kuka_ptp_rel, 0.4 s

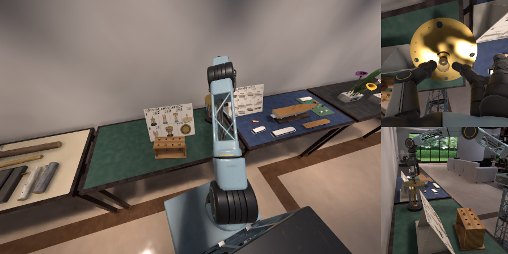R joints 20 58 -20 52 18 73 74, 843 -417 304, -1 1 -100, -35 -94 0, 35, tips 0 -30 176, 30 114 166, 0 28 178, -30 114 165. Torso joints 664. Base. Head -22 48. Camera 13 173 964, 62 -25 -74, -38 -93 0

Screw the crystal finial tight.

PTP_REL {A1 3.02, A2 -0.58, A3 7.15, A4 -0.27, A5 -6.04, A6 -0.65, A7 -34.65}
GRIP(36.1)
SET_thumb({thumb_x 0.0, thumb_y -1.5, thumb_z 0.0})
SET_index({index_x 0.0, index_y 5.9, index_z -4.7})
SET_ring({ring_x 0.0, ring_y 3.7, ring_z -2.5})
